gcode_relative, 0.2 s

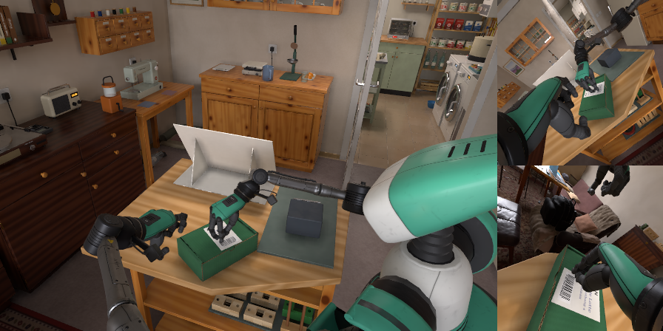R 570 50 97, 4 23 -97, 19 95 24, 0, tips 14 43 121, 24 48 125, 4 50 126, -10 41 60, -22 40 55. L 541 229 211, 8 -36 -93, -21 91 -37, 28, tips 16 -17 107, 16 -77 107, 6 -44 74, -10 -40 66, -21 -39 59. Base. Camera -6 564 791, 59 -64 -49, -72 -69 3

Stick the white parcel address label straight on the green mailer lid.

T1 G91 G1 X-0.2 Y-4.0 Z10.9 A0.0 B0.0 C0.0 S3.7
T1 M100 (thumb) 0.0 -7.9 1.5
T1 M100 (index) 1.0 7.0 2.3
T1 M100 (middle) 1.0 6.4 1.0
T1 M100 (ring) 0.0 0.0 2.1
T1 M100 (little) 0.5 -0.5 1.3
